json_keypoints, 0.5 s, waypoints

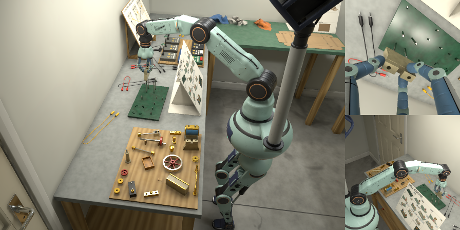R 600 -261 1035, 0 1 -100, 1 100 1, 34, tips 0 -43 146, 13 10 147, -13 9 147. Base. Camera 298 1094 1853, 8 -76 -65, -99 -12 3
{"arm": {"points": [600.3, -262.7, 1154.5, 600.0, -288.1, 1034.2, 600.5, -234.1, 1034.9], "thumb": [0.0, -43.0, 145.9], "index": [13.1, 9.6, 146.6], "middle": [-13.4, 8.6, 146.5]}, "base": [0.0, 0.0, 0.000]}

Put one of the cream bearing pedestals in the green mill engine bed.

{"arm": {"points": [600.1, -262.7, 1147.5, 599.5, -280.0, 1027.2, 599.5, -241.1, 1027.9], "thumb": [0.0, -39.0, 145.2], "index": [-2.7, 5.4, 138.6], "middle": [1.1, 6.1, 140.1]}, "base": [-0.1, 0.1, 0.000]}
